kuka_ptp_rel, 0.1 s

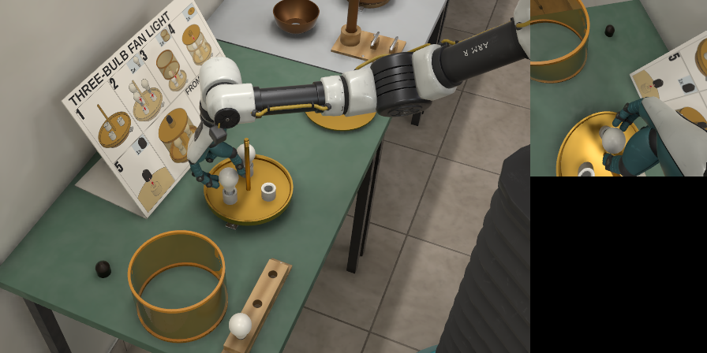R joints 25 35 63 32 -83 8, 436 -510 103, -42 21 -88, 82 -33 -47, 43, tips 16 16 125, 24 74 125, 6 75 125, -10 43 56, -22 42 51. Torso joints 439. Base. Camera 731 348 1115, -27 -61 -75, -91 41 -1

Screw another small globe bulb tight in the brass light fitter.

PTP_REL {A1 1.33, A2 -0.45, A3 -1.38, A4 0.96, A5 -0.95, A6 -12.06}
GRIP(43.6)
SET_thumb({thumb_x -1.1, thumb_y 1.1, thumb_z 0.0})
SET_ring({ring_x 0.0, ring_y -1.0, ring_z 2.6})
SET_little({little_x 0.5, little_y -1.0, little_z 2.1})
